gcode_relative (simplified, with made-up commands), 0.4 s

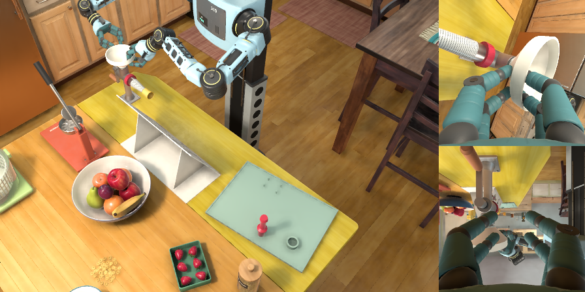R 411 -341 194, -12 88 -45, -99 -14 0, 38, tips 19 -27 131, 19 27 131, -19 27 131, -19 -28 131. L 436 -140 240, 44 -58 -68, 41 -55 73, 0, tips 18 7 129, 19 -5 130, -19 -5 130, -19 7 130. Base. Camera 1016 1174 1360, -40 -49 -77, -78 62 1

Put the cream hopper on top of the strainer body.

T1 G91 G1 X0.0 Y0.0 Z0.0 A0.0 B0.0 C0.0 S38.2
T2 G91 G1 X0.0 Y0.1 Z-5.4
